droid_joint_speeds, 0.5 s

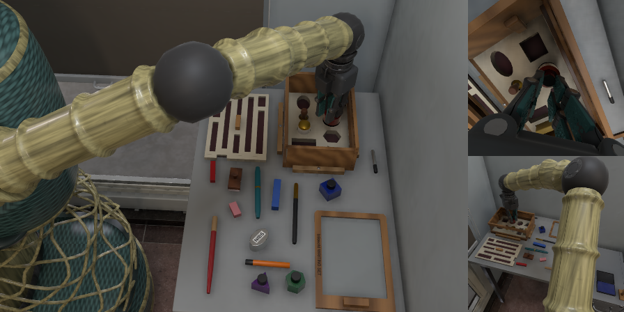R joints 123 4 48 82 -46 -63 13, 796 115 70, 0 0 -100, 66 -75 0, 18. Torso joints 481. Camera 592 -820 1074, -2 62 -78, 100 1 -1

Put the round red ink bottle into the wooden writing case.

[-0.03, -0.01, -0.01, 0.01, -0.03, 0.03, 0.01, 1.00, 0.001]
